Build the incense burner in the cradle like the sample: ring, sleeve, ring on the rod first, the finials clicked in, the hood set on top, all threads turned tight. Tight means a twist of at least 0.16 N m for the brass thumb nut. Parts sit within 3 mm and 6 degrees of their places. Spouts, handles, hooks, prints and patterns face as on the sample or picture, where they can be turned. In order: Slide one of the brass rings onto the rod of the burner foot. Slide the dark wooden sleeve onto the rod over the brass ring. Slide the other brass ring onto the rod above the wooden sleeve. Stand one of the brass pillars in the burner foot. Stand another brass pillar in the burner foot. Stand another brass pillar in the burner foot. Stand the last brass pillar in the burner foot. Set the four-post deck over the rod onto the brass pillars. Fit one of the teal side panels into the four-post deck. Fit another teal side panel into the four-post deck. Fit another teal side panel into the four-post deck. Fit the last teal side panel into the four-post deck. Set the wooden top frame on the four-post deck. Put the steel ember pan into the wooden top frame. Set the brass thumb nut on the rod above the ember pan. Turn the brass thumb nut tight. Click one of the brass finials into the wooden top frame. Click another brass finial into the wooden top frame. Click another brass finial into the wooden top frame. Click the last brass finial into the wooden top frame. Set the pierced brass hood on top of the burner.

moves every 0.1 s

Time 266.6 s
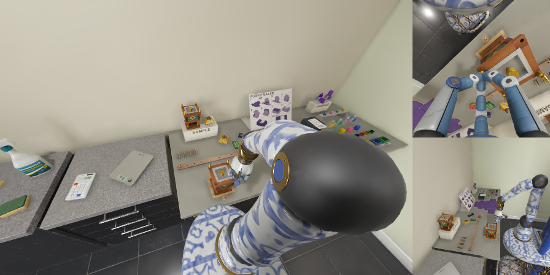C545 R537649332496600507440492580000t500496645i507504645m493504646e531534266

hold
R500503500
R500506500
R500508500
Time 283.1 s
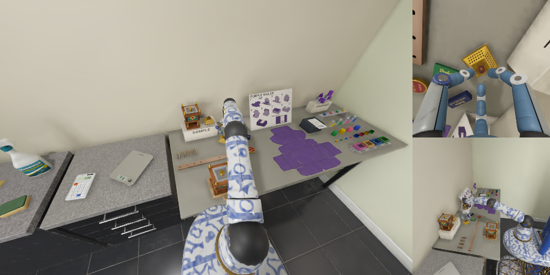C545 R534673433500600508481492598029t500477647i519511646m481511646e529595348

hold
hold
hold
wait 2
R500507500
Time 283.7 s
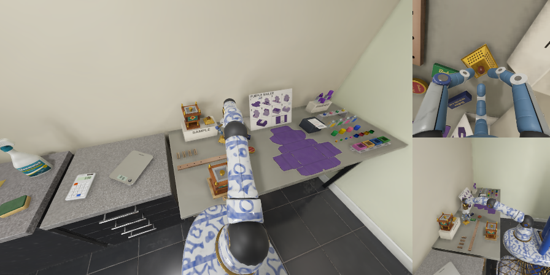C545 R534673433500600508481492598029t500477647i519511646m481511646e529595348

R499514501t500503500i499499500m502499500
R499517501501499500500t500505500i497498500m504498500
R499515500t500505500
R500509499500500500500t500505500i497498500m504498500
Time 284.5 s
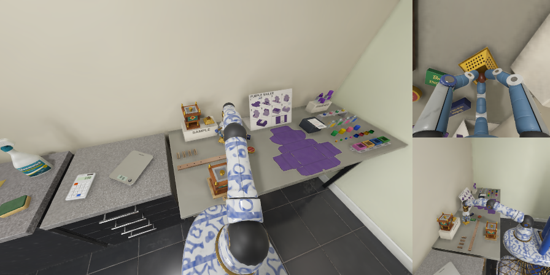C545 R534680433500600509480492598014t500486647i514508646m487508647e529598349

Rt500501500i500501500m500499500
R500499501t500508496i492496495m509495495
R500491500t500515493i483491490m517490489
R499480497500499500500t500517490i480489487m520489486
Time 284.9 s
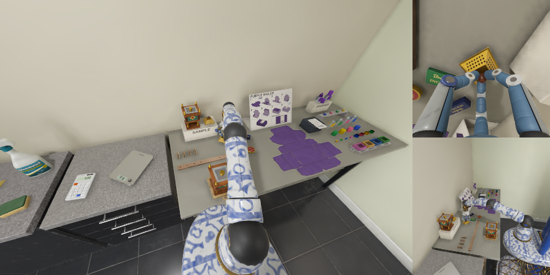C545 R534678433500600509480492598010t500488646i513507645m489507646e529597348

R498466486500498500500t500513493i485491491m516491490
R496458474500496500500t500513493i484490490m517491489
R495457463500495500500t500514492i482489488m519489487
R493461455500493500500t500516491i479487486m521488486
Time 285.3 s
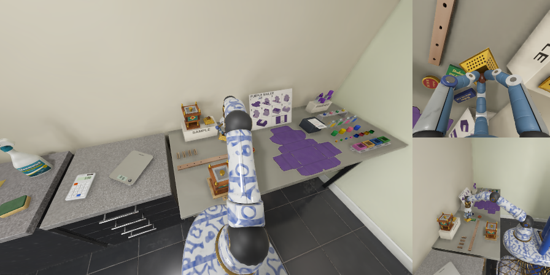C545 R532662422500600510474491596010t500489646i513507645m489506646e527577340

R493466450499492500500t500517490i478487485m522488485
R492470447499491500500
R492472446498489500500
R492473445498488500500
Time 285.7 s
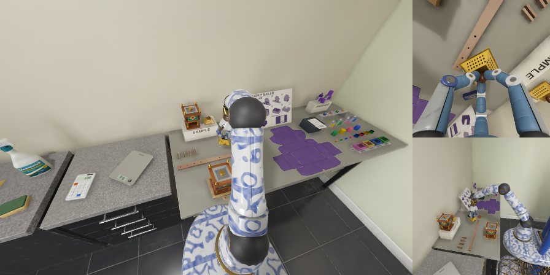C545 R529650400499600509461491592009t500489646i513507645m489506646e526555323

R492473445498487500500
R492473445499486500500
R492473446499485500500
R493474446498486500500
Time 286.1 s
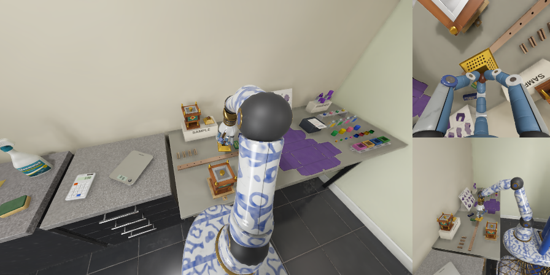C545 R526639377497600509443491582009t500489646i513507645m489506646e527541301

R493475447498488501500
R493476448499490501500
R493479448499491500500
R492485449499491500500
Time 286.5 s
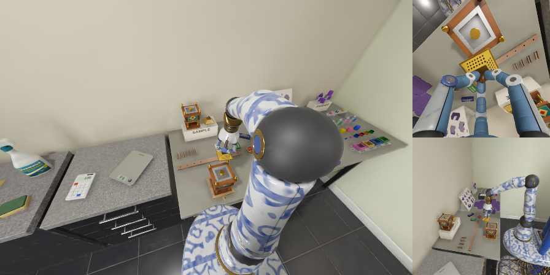C545 R523630356496600508432491573009t500489646i513507645m489506646e528535279

R493498453499492500500
R494510459498494500500
R496516475498496500500
R498516490
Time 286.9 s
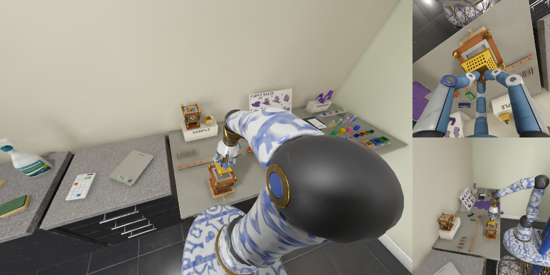C545 R521634342495600507427492568009t500489646i513507645m489506646e529534265

R500511499
R500505500
R500501500
hold
hold
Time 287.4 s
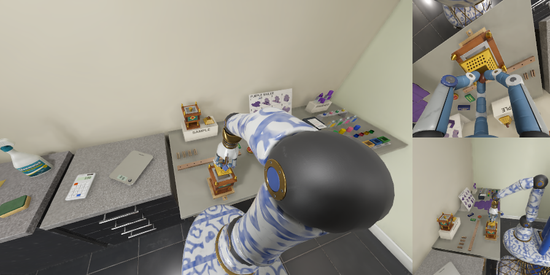C545 R521636342495600507427492568009t500489646i513507645m489506646e529534266

hold
hold
R499506499503499498500m523489485
R499513498505497496500
R499516497505497496500
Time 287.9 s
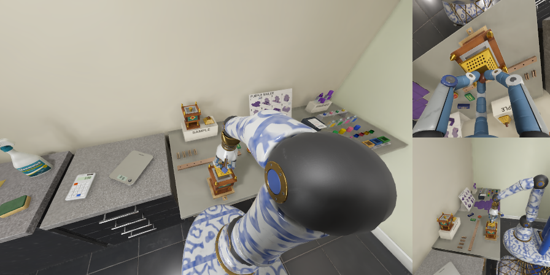C545 R521639341498599510425492566009t500489646i513507645m489507646e529534266

R499516498504499497500
R499510499
R499504500501500499500
R500500500
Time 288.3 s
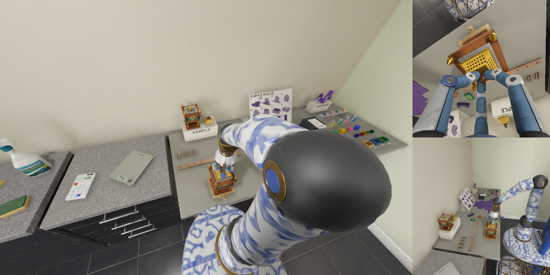C545 R520644341500599514424491565009t500489646i513507645m489507646e528534267

hold
hold
R500502500
R501503500
R500503500
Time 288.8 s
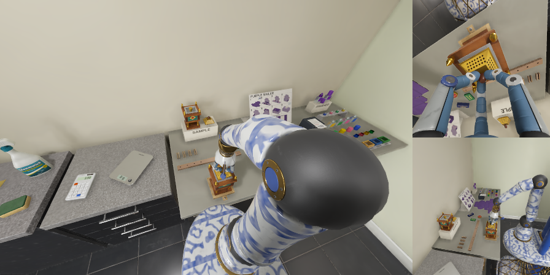C545 R521645341500599514424491565009t500489646i513507645m489507646e528534267

hold
R499500498
R499500497
R500501499498500501500
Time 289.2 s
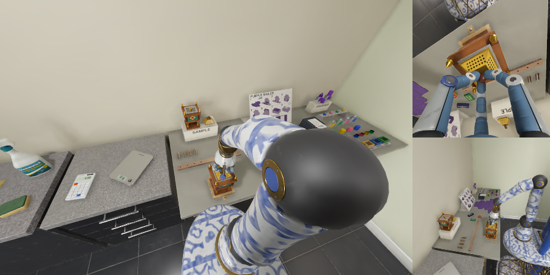C545 R520645340500599514424491565009t500489646i513507645m489507646e528534267

R500502501496500502500
R501502503496500503500
R501502503496500503500
R502502503496500502500
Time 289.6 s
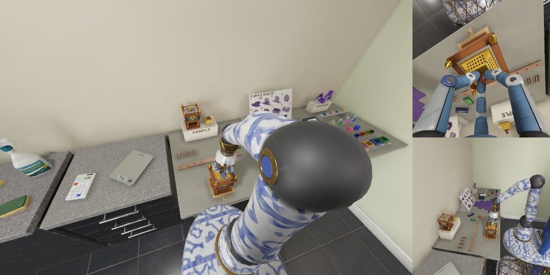C545 R520646341497600508425492565009t500489646i513507645m489507646e528534271

R501502503497500501500
R501501501
hold
hold
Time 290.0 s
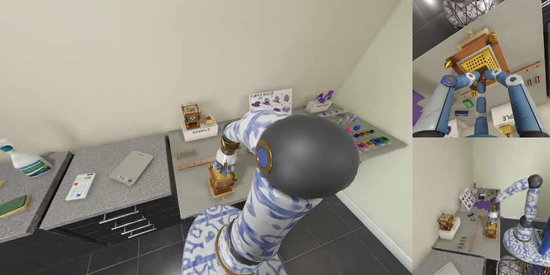C545 R521647341496600506425493565009t500489646i513507645m489507646e528534274

hold
R500501500t500512493i483489489m518492489
Rt500504498i494496497m506497497
R500501500t500499500i501500500m499500500
Rt500499500i501501500m499501500
Rt500498500i501501500m499501500
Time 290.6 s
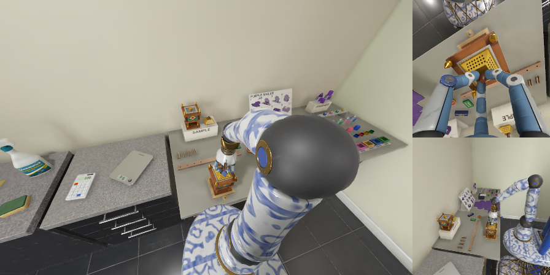C545 R521647342496600506425493565013t500487646i515508646m488508646e528534274

Rt500498500i501501500m498501500
R500500500m499501500
R500493500t500490501i507504500m493504500
R500484500t500481501i512507501m489506501
R500473498t500479501i516510501m484509501
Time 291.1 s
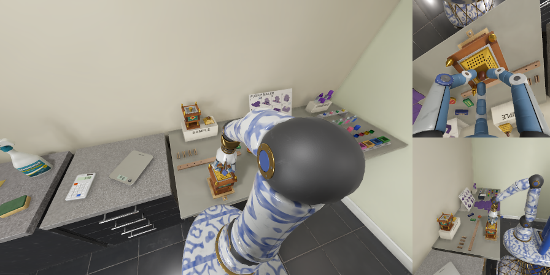C545 R521644341496600506425493565028t500478646i520511646m482511646e528534271

R501466496t500481500i517510500m483510500
R501464488t500483500i517510500m482510500
R502469479t500483500i517510500m483510500
R503474470t500482500i517510500m483510500
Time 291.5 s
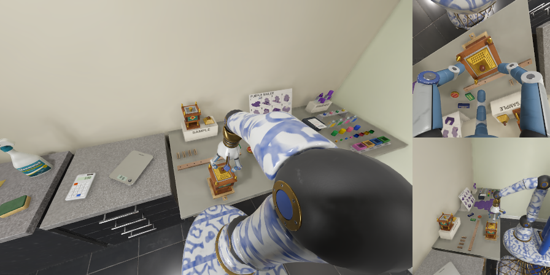C545 R521630337496600506425493565073t500455647i540523647m462522647e529534258

R504478466t500482500i517510500m483510500
R503483471t500482500i517510500m483510500
R502488480t500482500i517510500m483509500
R501494490t500481500i516510500m483509500
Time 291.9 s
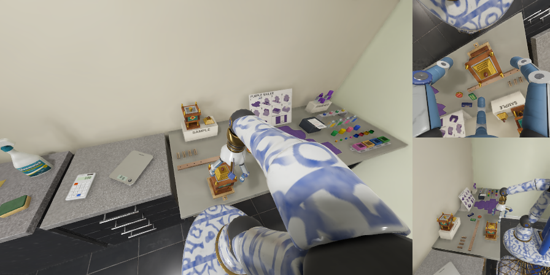C545 R523622325496600506425493565120t500432647i560535647m442534647e531537243

Rt500488500m487507499
Rt500493500
Rt500496500
Rt500498500
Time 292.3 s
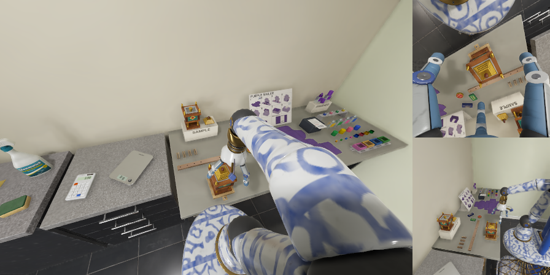C545 R523622324496600506425493565142t500419647i571541647m430540647e531538242

hold
hold
hold
hold
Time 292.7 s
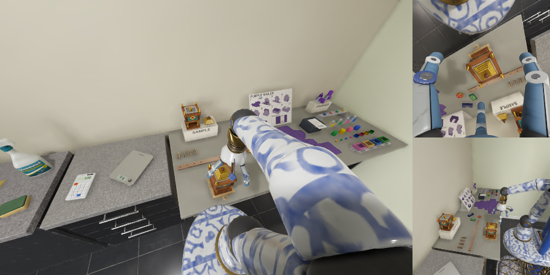C545 R523622324496600506425493565142t500418647i571541647m430540646e531538242

hold
hold
hold
hold
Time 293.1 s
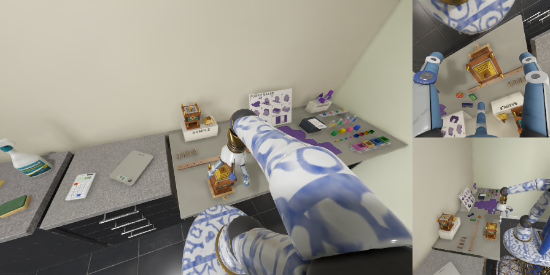C545 R523622324496600506425493565142t500418647i571541647m430540646e531538242

done
